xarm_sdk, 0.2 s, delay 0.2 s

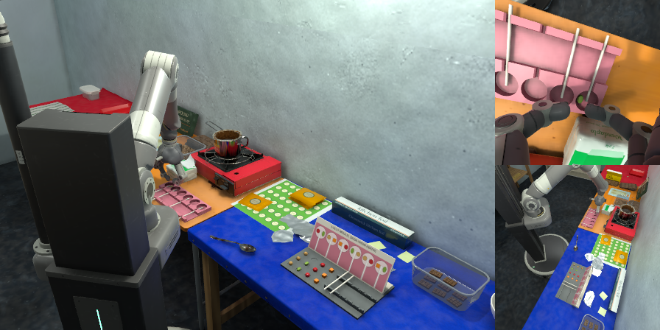R 657 126 43, 3 6 -100, 42 90 7, 20, tips 0 -23 158, 30 124 157, 0 20 161, -30 125 157. Base. Camera -798 -481 917, 87 17 -46, 18 -98 -1
arm.set_servo_cartesian([657.5, 126.0, 43.0, 175.9, 0.2, 154.9])
arm.set_gripper_position(110)
arm.move_thumb(0.0, -22.6, 158.0)
arm.move_index(30.3, 124.5, 157.2)
arm.move_middle(0.0, 20.4, 160.5)
arm.move_ring(-30.3, 124.6, 157.0)
base.move(0.0, 0.0, 0.0)

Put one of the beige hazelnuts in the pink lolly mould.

arm.set_servo_cartesian([609.9, 53.1, 79.7, 176.4, 0.0, 158.0])
arm.set_gripper_position(119)
arm.move_thumb(0.0, -24.0, 158.1)
arm.move_index(30.3, 124.5, 157.6)
arm.move_middle(0.0, 20.1, 160.4)
arm.move_ring(-30.3, 125.2, 157.1)
